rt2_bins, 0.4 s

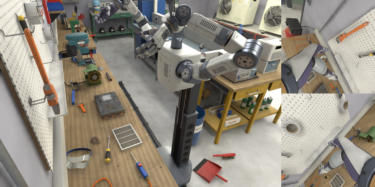R 445 -341 1628, 58 70 -42, 62 -71 -33, 96, tips 15 -12 123, 21 106 124, 4 106 125, -13 107 122, -28 104 102. L 406 243 1624, 71 -61 -36, -45 -78 43, 96, tips 15 12 123, 21 -106 124, 4 -106 125, -13 -107 122, -28 -104 102. Base. Camera 708 1015 1891, -31 -78 -55, -93 38 -1

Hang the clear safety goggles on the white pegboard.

0 128 128 128 128 128 128 0 128 128 128 128 128 128 128 128 128 128 128 128 128 128 128 128 128 128 128 128 128 0 128 128 128 128 128 128 128 128 128 128 128 128 128 128 128 128 124 151
